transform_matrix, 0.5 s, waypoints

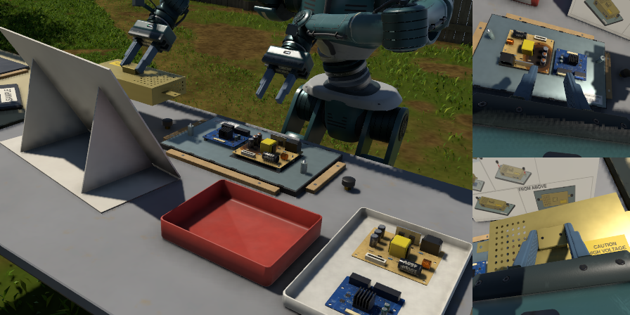R 516 -338 150, 76 0 -65, 0 -100 0, 43. L 400 -7 118, 75 0 -66, 0 -100 0, 44. Base. Camera 1392 586 520, -74 -51 -44, -58 81 3
right matrix: 0.651 -0.002 0.759 0.516 -0.001 -1.000 -0.002 -0.338 0.759 0.001 -0.651 0.150; gripper: 0.043
left matrix: 0.657 -0.002 0.754 0.400 -0.004 -1.000 0.001 -0.007 0.754 -0.004 -0.657 0.118; gripper: 0.044
base: 0.000 0.000 0.000

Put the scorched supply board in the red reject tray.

right matrix: 0.651 -0.001 0.759 0.515 0.000 -1.000 -0.001 -0.338 0.759 0.000 -0.651 0.151; gripper: 0.033
left matrix: 0.657 -0.002 0.754 0.478 -0.004 -1.000 0.001 0.048 0.754 -0.004 -0.657 0.074
